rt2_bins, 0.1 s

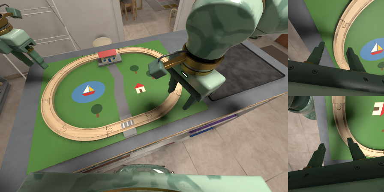R 365 -98 946, -1 1 -100, 85 53 -1, 56. L 516 413 928, 1 0 -100, -20 -98 0, 56. Base. Camera 199 1 1217, 53 1 -85, 1 -100 0

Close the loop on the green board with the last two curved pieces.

0 129 115 132 127 128 128 126 124 135 133 128 128 128 126 128 128 128
